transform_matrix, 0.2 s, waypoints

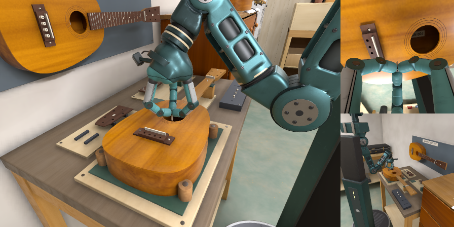R 341 -180 117, -1 0 -100, -99 -13 1, 4, tips 0 -10 135, 9 5 136, -9 5 136. Base. Camera 457 192 343, -25 -83 -50, -95 30 -2
matrix: 0.126 -0.992 -0.012 0.341 -0.992 -0.126 0.002 -0.180 -0.003 0.011 -1.000 0.117; gripper: 0.004; thumb: 0.000 -0.010 0.135; index: 0.009 0.005 0.136; middle: -0.009 0.005 0.136
base: 0.000 0.000 0.000

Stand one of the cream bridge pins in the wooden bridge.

matrix: 0.240 -0.971 -0.002 0.385 -0.971 -0.240 0.004 -0.177 -0.005 0.001 -1.000 0.114; gripper: 0.000; thumb: 0.000 -0.008 0.134; index: 0.006 0.003 0.133; middle: -0.005 0.003 0.133
